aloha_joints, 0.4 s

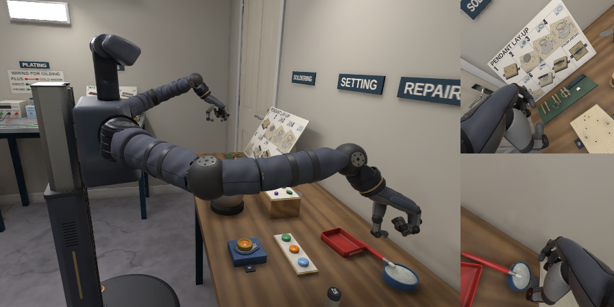R joints 81 65 -68 52 58 -57 11, 619 -693 99, 1 -25 -97, 90 -42 12, 18, tips 17 24 107, 17 69 108, 6 44 74, -10 41 66, -22 39 60. L joints 100 55 -76 112 79 -81 43, 529 200 203, 0 0 -100, -96 26 0, 19, tips 17 -23 106, 17 -70 107, 6 -43 74, -10 -40 66, -21 -39 60. Torso joints 614. Base. Camera 41 -1014 464, 40 86 -31, 91 -41 3
[1.747, 0.967, -1.320, 1.961, 1.381, -1.418, 0.743, 0.19, 0.017, -0.023, 0.106, 0.017, -0.070, 0.107, 0.006, -0.043, 0.074, -0.010, -0.040, 0.066, -0.021, -0.039, 0.060, 1.417, 1.139, -1.195, 0.907, 1.017, -1.000, 0.192, 0.18, 0.017, 0.024, 0.107, 0.017, 0.069, 0.108, 0.006, 0.044, 0.074, -0.010, 0.041, 0.066, -0.022, 0.039, 0.060, 0.614, 0.000, 0.000, 0.000]

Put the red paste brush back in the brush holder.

[1.747, 0.967, -1.320, 1.961, 1.381, -1.417, 0.743, 0.19, 0.017, -0.023, 0.107, 0.016, -0.070, 0.107, 0.006, -0.043, 0.074, -0.010, -0.041, 0.066, -0.021, -0.039, 0.059, 1.401, 1.104, -1.249, 0.953, 0.894, -1.025, 0.214, 0.15, 0.017, 0.026, 0.107, 0.017, 0.066, 0.108, 0.006, 0.044, 0.074, -0.010, 0.041, 0.066, -0.021, 0.039, 0.060, 0.614, 0.000, 0.000, 0.000]
